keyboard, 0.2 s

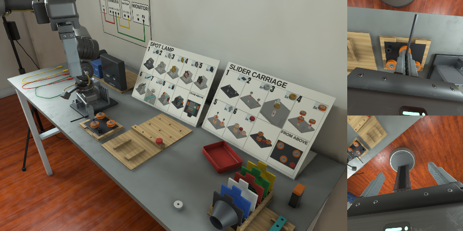R -209 204 519, 0 100 0, 40 0 -92, 110. L -343 608 917, 0 100 0, -58 0 81, 4. Base. Camera 680, 0 55 83, 100 0 0

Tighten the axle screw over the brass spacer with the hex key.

L> x4
